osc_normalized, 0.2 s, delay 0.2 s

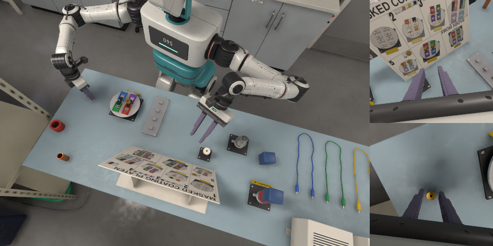R 464 -316 20, 0 0 -100, 21 98 0, 42. L 412 317 190, 57 -10 -82, -18 -98 0, 36. Base. Camera 676 383 910, -36 -18 -92, -53 85 4

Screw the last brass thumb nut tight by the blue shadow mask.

[-0.001, 0.000, -0.003, -0.003, -0.006, 0.000, 0.98, 0.000, 0.000, 0.000, 0.000, 0.000, 0.000, 0.43, 0.000, 0.000, 0.000]
